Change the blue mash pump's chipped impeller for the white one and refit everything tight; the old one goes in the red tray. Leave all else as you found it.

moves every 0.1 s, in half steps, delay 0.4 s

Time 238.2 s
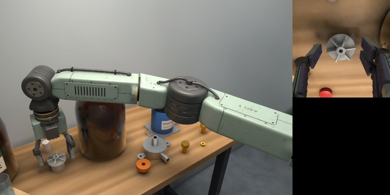C531 R435631390500600501588500548071e525576382

R500500500500500500490
R500500500500500500490
R500500500500500500490
hold
hold
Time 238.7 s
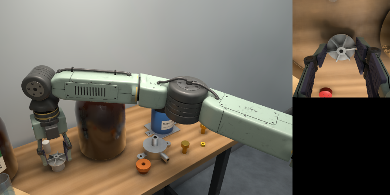C531 R435631390500600501588500548053e525576382

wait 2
R499490498
R501476496501500502500
R508454482502502506500e525468527
R520436467504502511500e542460551
R537432455505502515500e560462566
R552438450507504519500e572460570
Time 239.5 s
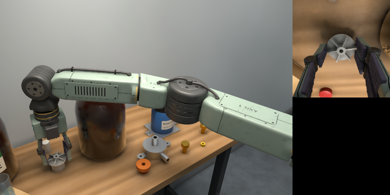C531 R435631390500600500588500548052e525575382

R569444454507504521500
R583444460509504520500
R592448473509504520500
R598454484511504519500e597464552
R602456500513504519500e601462545
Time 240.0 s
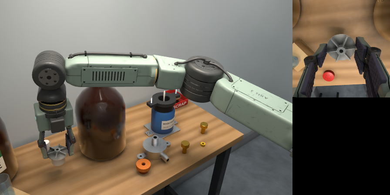C531 R442616381488599506588508546052e538566396

R603458510513504519500e607464538
R602460525512504517500e610474533
R599464539513506512500e609480527
R594468555508506504500e607488521
R587472565500506494500e596498514
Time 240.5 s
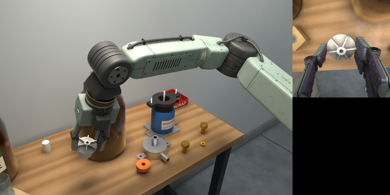C531 R467603375469593517587521545052e563556411

R578476576495506485500e582506511
R575478586491504480500e572508506
R565480592487504477500
R557482599487506477500
R549486606486506478500
